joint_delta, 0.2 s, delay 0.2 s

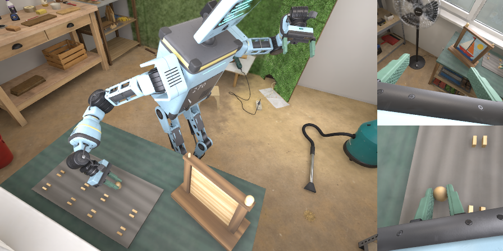R joints -38 34 59 92 -75 76 -91, 134 -611 50, 52 38 -77, 60 -80 1, 25. L joints 88 66 -17 124 -74 77 11, 420 243 526, 54 -69 -48, -77 -64 5, 110. Torso joints 447. Base. Camera 688 -727 930, -49 51 -71, 70 71 3

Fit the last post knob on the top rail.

R429506610602545541599476 B500500500
